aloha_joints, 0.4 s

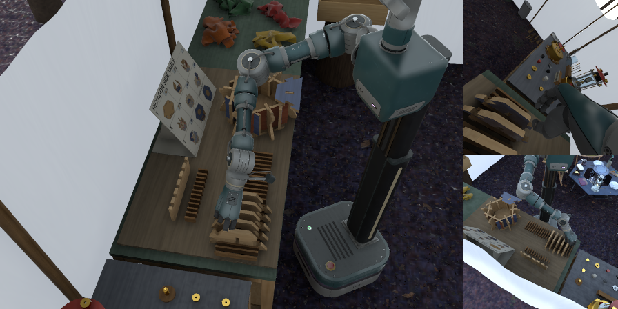R joints 77 14 -104 76 60 -36 15, 609 106 972, 16 -12 -98, 52 85 -2, 21, tips 15 29 124, 24 65 126, 6 65 125, -10 40 66, -21 40 59. Torso joints 862. Base. Camera 802 784 2191, -19 -60 -78, -94 35 -4
[1.341, 0.248, -1.820, 1.318, 1.042, -0.633, 0.269, 0.22, 0.015, 0.029, 0.124, 0.024, 0.065, 0.126, 0.006, 0.065, 0.125, -0.010, 0.040, 0.066, -0.021, 0.040, 0.059, 0.862, 0.000, 0.000, 0.000]

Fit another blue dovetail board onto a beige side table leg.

[1.293, 0.242, -1.822, 1.272, 1.014, -0.570, 0.244, 0.22, 0.015, 0.028, 0.124, 0.024, 0.064, 0.125, 0.006, 0.064, 0.125, -0.010, 0.040, 0.066, -0.021, 0.040, 0.059, 0.862, 0.000, 0.000, 0.000]
